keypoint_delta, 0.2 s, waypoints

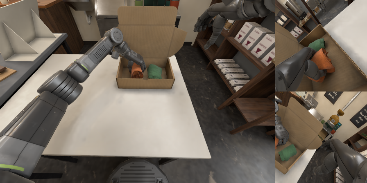R 243 180 407, -5 96 26, -15 -26 95, 75, tips 15 2 124, 21 92 125, 4 92 126, -12 92 122, -27 92 108. L -7 416 473, -1 100 0, -100 -1 2, 30, tips 15 -24 124, 21 -68 126, 4 -69 125, -13 -64 122, -28 -65 109. Base. Head 0 43. Camera 424, 0 78 62, 100 0 0

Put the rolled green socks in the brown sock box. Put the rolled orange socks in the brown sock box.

R500500501500499503501502494t500499500i500500500m500499500r500500500l500502500 L491509500462500501537500500t500522500i500477500m500480500r500475500l499474499 B500499500 E500499
